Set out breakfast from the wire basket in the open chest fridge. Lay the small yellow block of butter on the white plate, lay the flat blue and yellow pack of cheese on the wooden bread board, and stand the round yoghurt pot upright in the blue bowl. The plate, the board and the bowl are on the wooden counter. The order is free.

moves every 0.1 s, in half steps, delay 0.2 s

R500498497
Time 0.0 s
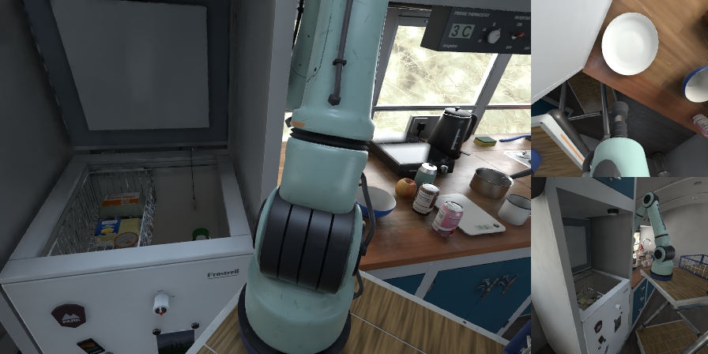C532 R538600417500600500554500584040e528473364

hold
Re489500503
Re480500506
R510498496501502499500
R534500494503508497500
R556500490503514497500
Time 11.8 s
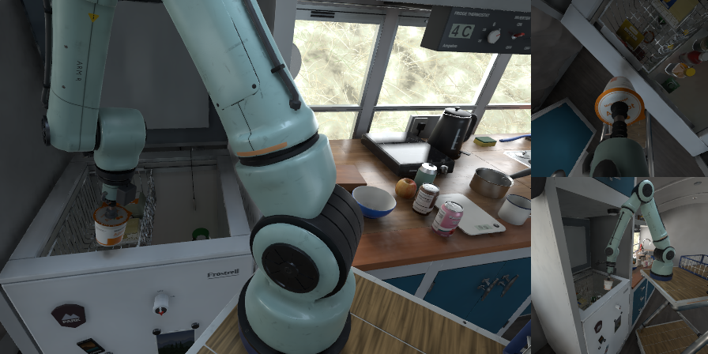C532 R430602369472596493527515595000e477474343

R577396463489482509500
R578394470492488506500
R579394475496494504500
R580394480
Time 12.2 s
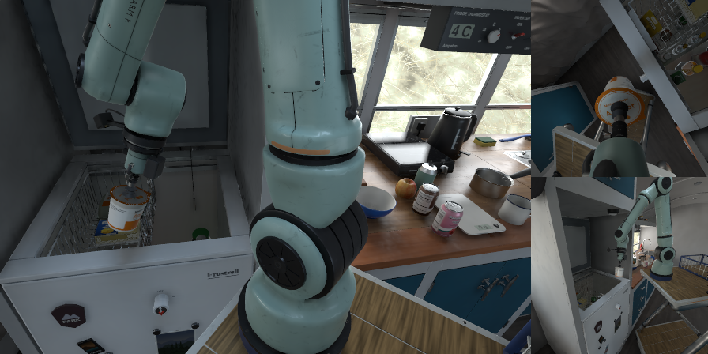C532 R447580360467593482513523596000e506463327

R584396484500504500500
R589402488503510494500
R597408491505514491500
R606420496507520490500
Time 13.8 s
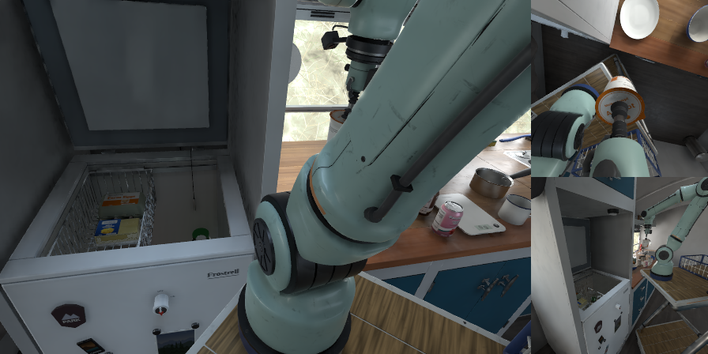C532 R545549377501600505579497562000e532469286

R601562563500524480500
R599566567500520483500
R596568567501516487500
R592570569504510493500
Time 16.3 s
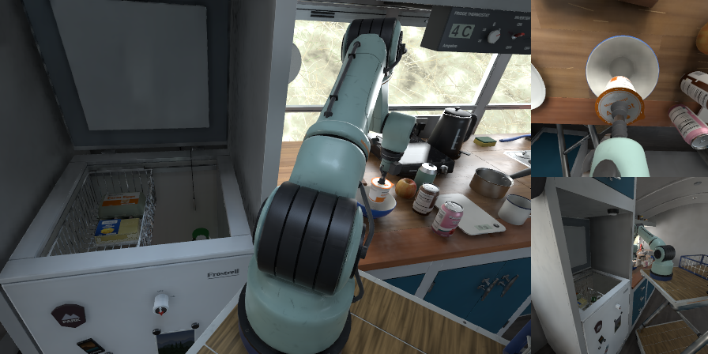C532 R606631457500600501588499548000e553522406

R500496497
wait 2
R500512506
R502528516499500501500
R502538521
R500542520
R499542513
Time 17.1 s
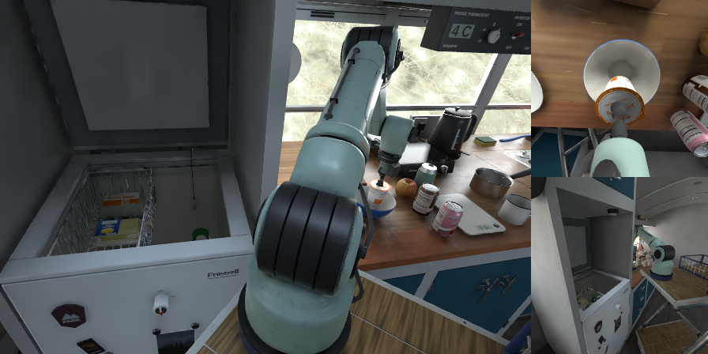C532 R606637460500600500588500548000e554528409

R500536506
R501528501
R501524499
R500520497
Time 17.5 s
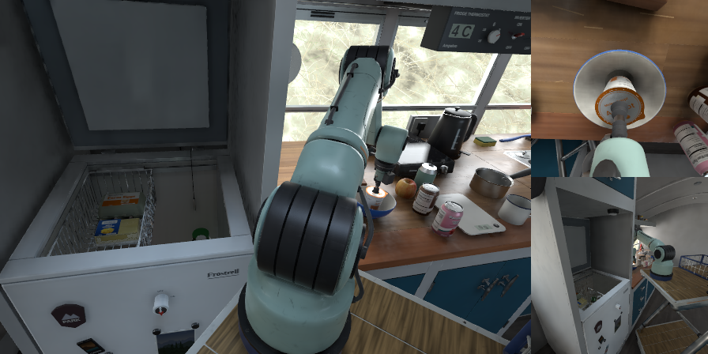C532 R606645462500600501588500548000e556536411

R499516499
R499508499
hold
R500506497
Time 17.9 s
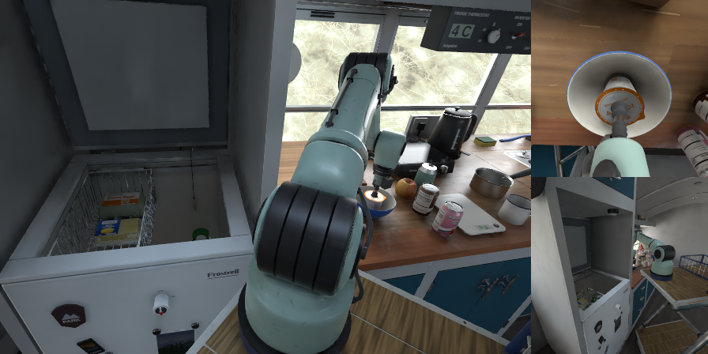C532 R606649462500600501588500548000e556538412

hold
R500506497499500499530
R500504497
R500502497
R500498497
R500490497
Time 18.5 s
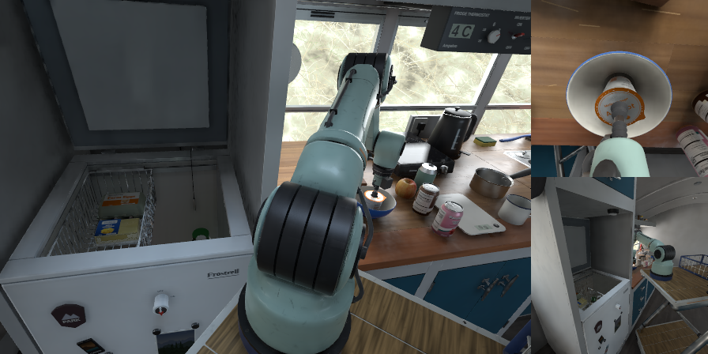C532 R606649462500600500588500548040e556539412

R500484497
R498476496501500501500
R498466490
R500456480503502500500
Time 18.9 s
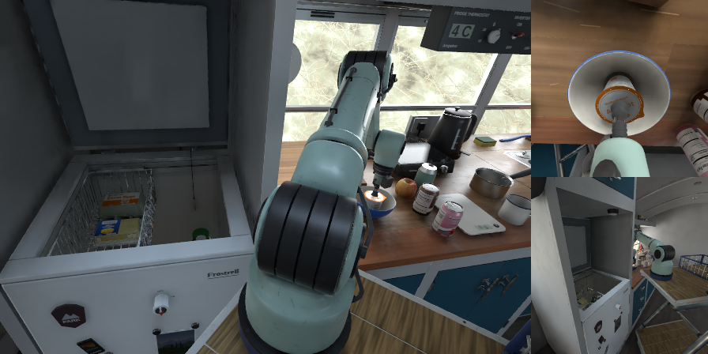C532 R606646462500600500588500548040e555536411

R499444466504502501500
R496432452504502501500
R493422438506504500500
R490416427507504501500
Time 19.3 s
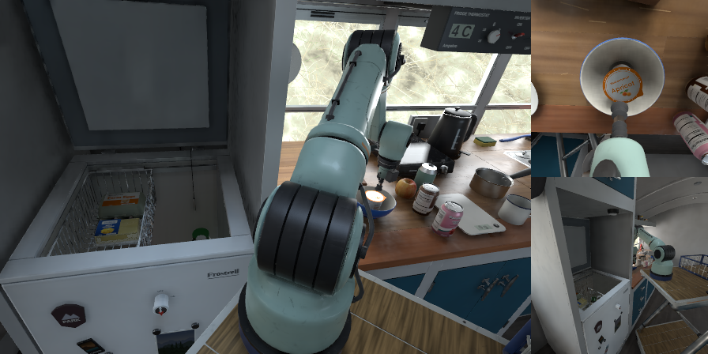C532 R605634455500600503588499547040e554522406

R488414420506504500500
R487416418504504498500
R484418418504504498500
R483422420503504497500
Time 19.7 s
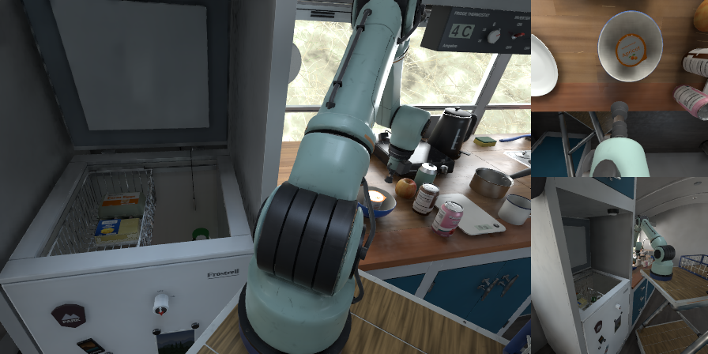C532 R603616438501600508590496544040e551501393

R480430431501504496500
R479440441500504497500
R482450450500504497500
R485462461498502496500
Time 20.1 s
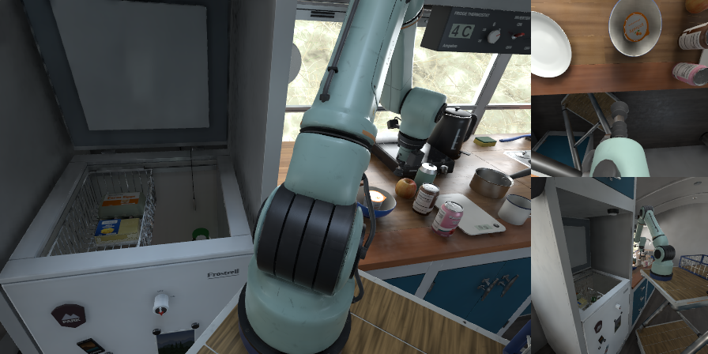C532 R598601423504599511591492541040e543485379

R491478478
hold
hold
hold
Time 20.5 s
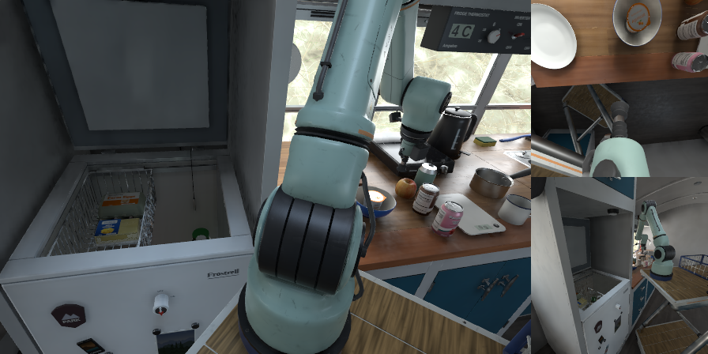C532 R596596418505599510591491540040e539481374

R490478479500502497500
R475456460498502496500
R461440446497502494500
R448432439496504493500
R431426434493502493500
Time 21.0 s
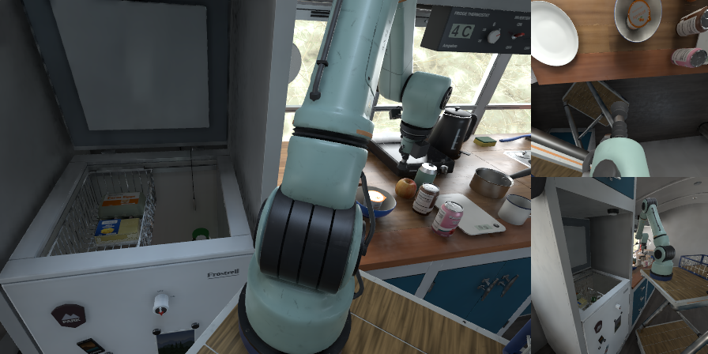C532 R592589412508599509592489539040e532474365

R421422433491500495500
R415422433493498499500
R411424434494494506500
R408428434497490509500
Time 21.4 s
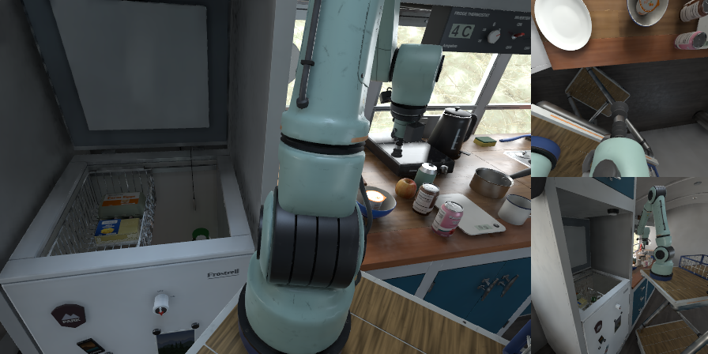C532 R576573398512599504591487539040e521464336

R407430436499486513500
R404432436502482518500
R398438439502478521500
R391444443501474523500
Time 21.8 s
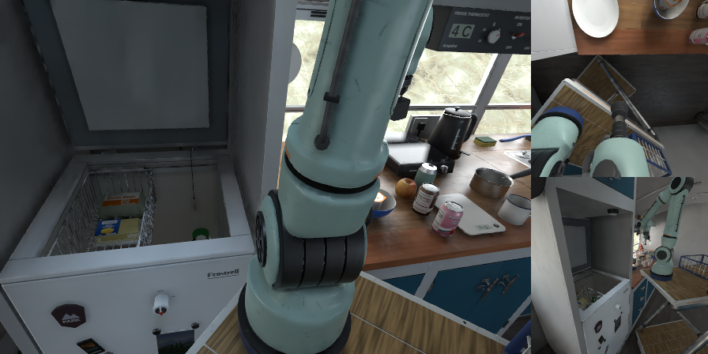C532 R555557384505600504588494547040e525465299

R386450449501472523500
R382460456499472521500e552534434
R376470462498470520500
R372480463498470517500
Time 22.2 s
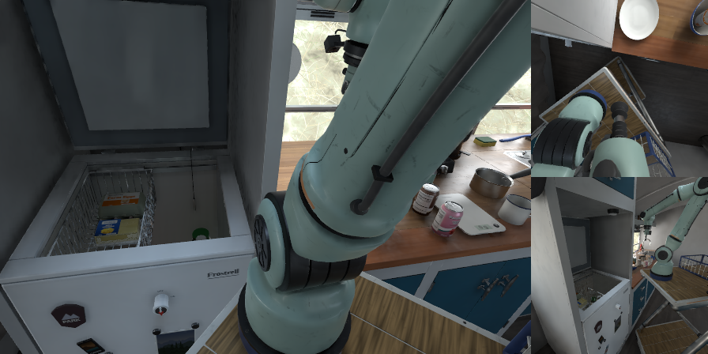C532 R531546372489599505578506563040e534473278

R369488464499472516500
R369498466500474514500
R369510472500476511500
R371528482499478510500
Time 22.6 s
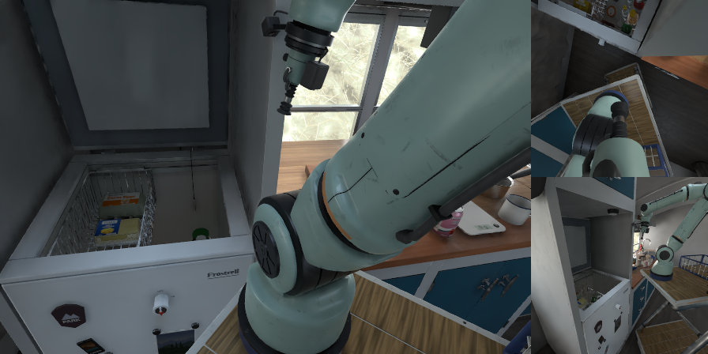C532 R503543364477597501561514578040e541475277

R375544492497478509500
R383562501496482507500
R390576508496486507500
R398586514497488506500
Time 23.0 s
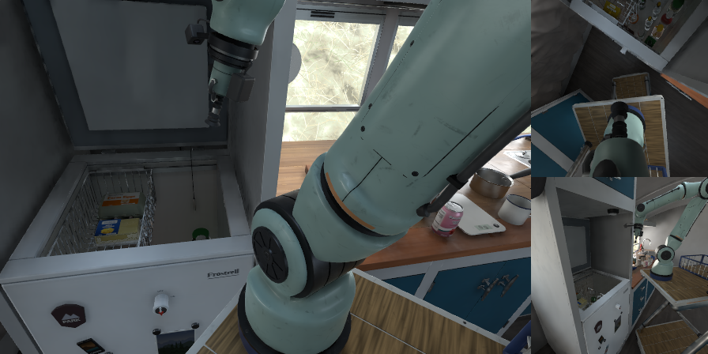C532 R475551360473596495547517587040e535467294

R406592518500490503500
R410598519501494501500
R414600520503496503500
R416602522504498501500
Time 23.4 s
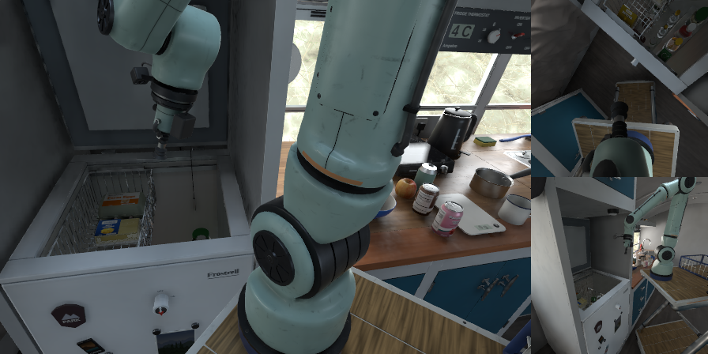C532 R453570364472596492539519590040e513463320

R417602526507500498500
R417602529510502496500
R419602533511504494500
R420600540513506493500
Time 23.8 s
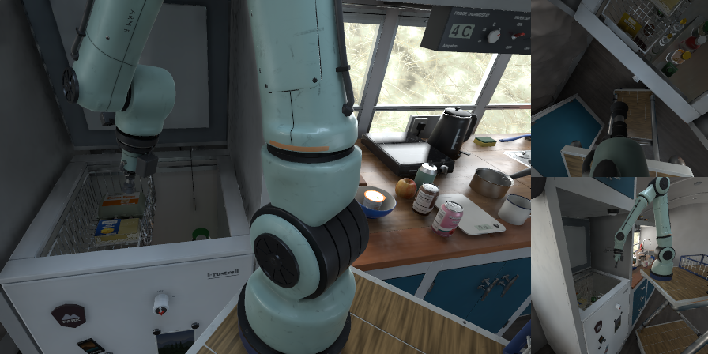C532 R435593369474596495539515591040e486470341

R422598547514508488500
R423596554515508487500
R425592564517510485500
R432588574512510484500
